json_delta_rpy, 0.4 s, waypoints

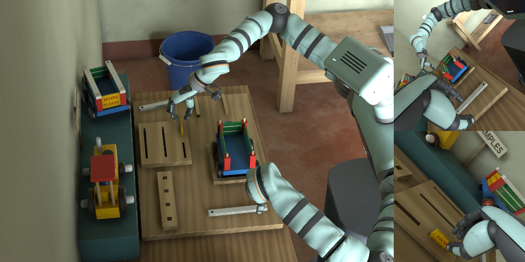R 660 -207 84, 0 0 -100, 100 1 0, 14, tips 13 26 104, 18 53 105, 4 53 105. L 499 217 157, 0 0 -100, -7 100 0, 15, tips 13 -20 104, 13 -59 105, 5 -37 62. Base. Camera 714 1273 1339, -5 -75 -66, -100 7 0

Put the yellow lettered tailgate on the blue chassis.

{"right": {"position": {"x": 2.1, "y": -1.6, "z": -21.8}, "rotation": {"roll": 0.4, "pitch": -0.1, "yaw": 1.6}, "thumb": {"thumb_x": 0.0, "thumb_y": -0.2, "thumb_z": 0.0}, "index": {"index_x": -0.2, "index_y": 0.4, "index_z": 0.0}, "middle": {"middle_x": 0.0, "middle_y": 0.1, "middle_z": 0.0}}, "left": {"position": {"x": -0.2, "y": 0.3, "z": 0.1}, "thumb": {"thumb_x": 0.2, "thumb_y": -0.1, "thumb_z": 0.0}, "index": {"index_x": -0.9, "index_y": 0.3, "index_z": -0.1}, "middle": {"middle_x": 0.0, "middle_y": 0.0, "middle_z": -0.1}}, "base": {"forward": 0.1, "left": -0.1, "turn_left": 0.0}}
